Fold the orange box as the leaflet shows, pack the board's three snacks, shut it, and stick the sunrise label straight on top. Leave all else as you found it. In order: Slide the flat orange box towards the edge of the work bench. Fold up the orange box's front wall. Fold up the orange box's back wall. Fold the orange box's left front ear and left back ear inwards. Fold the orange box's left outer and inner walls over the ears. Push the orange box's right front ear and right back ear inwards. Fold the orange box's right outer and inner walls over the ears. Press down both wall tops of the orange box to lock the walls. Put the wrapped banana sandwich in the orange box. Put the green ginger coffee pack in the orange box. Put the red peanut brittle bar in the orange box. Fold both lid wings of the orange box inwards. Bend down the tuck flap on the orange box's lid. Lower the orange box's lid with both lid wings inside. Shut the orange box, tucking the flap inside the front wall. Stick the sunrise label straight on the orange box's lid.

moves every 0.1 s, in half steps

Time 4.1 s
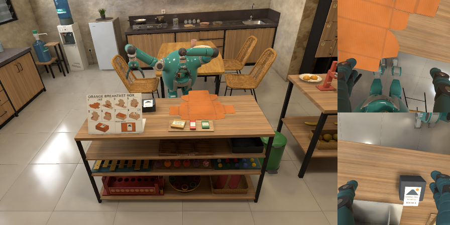C533 R413691697500600499599500514126t500425646i512574647m488574647e399650769 L518703705500600500401500485126t500575645i512426647m488426647e588657729

hold
R500494500e505488504 L500494500e500504497
R499478502e512464510 L499478502e498504493
R500460503e518442513 L499460502e496494492
R502450501497500500500e521432512 L502450501497500500500e494482495
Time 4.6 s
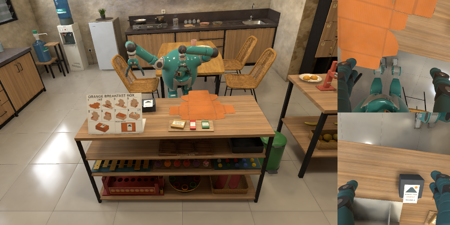C533 R413686697500600499599500514126t500425646i512574647m488574647e401643770 L518698705499600500401499485126t500575645i512426647m488426647e587657728

R500448500e522432511 L502448501e493478499
R500454500e522436505 L500454500e493478499
R501466498e519442503 L498466499e494478501
R501484496503500500500e514454499 L500486497503500500500e497490497
R500500497e508476496 L500502497e498504496
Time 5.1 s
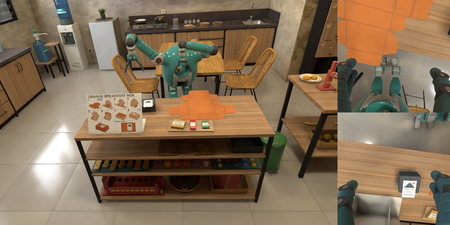C533 R413675697500600500599500514126t500425646i512574647m488574647e407627771 L518687705500600500401500485126t500575645i512426647m488426647e586651728

Re506494499 Le500508497
hold
hold
hold
hold
